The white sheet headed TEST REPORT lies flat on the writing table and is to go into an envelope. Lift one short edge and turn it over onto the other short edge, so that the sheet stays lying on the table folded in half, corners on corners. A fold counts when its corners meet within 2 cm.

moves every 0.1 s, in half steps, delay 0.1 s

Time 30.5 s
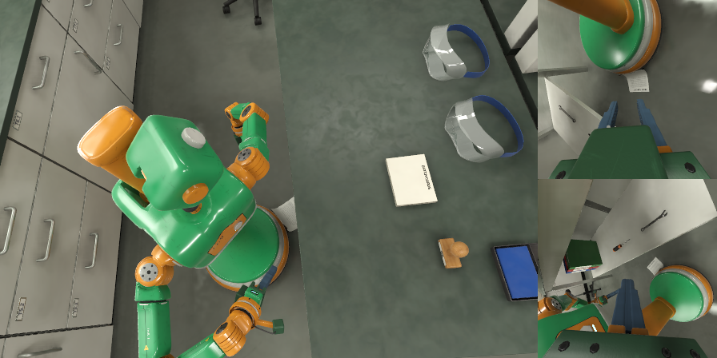C567 R469726269532570564468571437000e406699212 L443800389520587454465550579035e456718386

R498542499e502540501 L498542499e500540500
R500544500e502542501 L498542499e500544500
R501544498e502544501 L500542500e500544500
R501542498e502542501 L500542500e500542500
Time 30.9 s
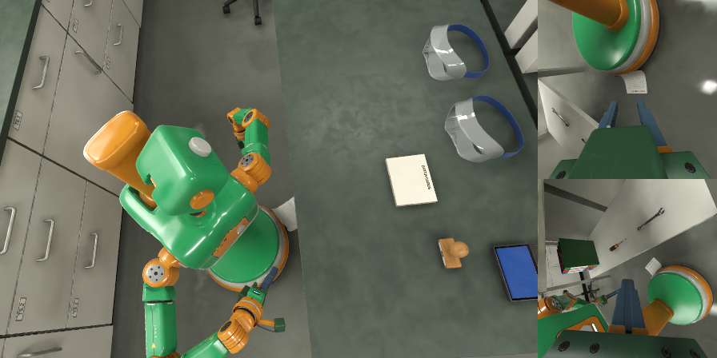C567 R469736270532570564468571437000e405707212 L443810389520587454464550579035e456727386

R498542499e500542500 L500542500e502542501
R498542499e500542500 L500542500e502542501
R498542499e502542501 L500542500e500542500
R501542498e502542501 L500542500e500542500
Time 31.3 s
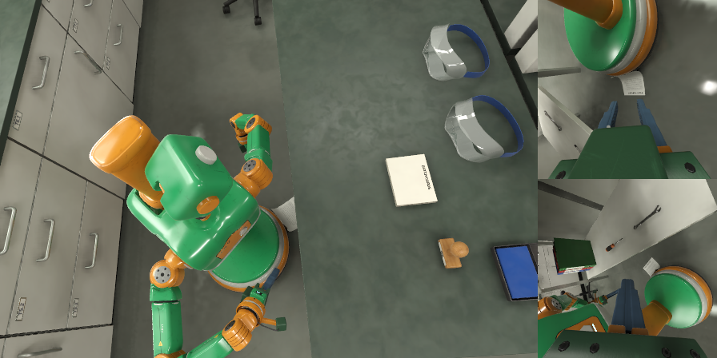C567 R469745270532570564468571437000e405717212 L443819389520587454465550579035e456736386

R500544500e502542501 L499542497e500542500
R498542499e500540500 L499542497e500540500
R498538499e500538500 L500538500e502538501
R501532498e503536499 L499532502e505534502
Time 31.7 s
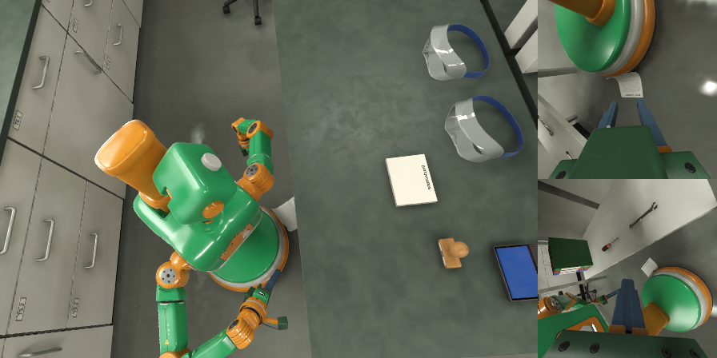C567 R469753270532570564468571437000e405725212 L443826389520587454464550579035e456744386

R501526498e504532500 L500526500e509528504
R498520499e502524501 L500518500e505520502
R498514499 L500512500e502512501
hold
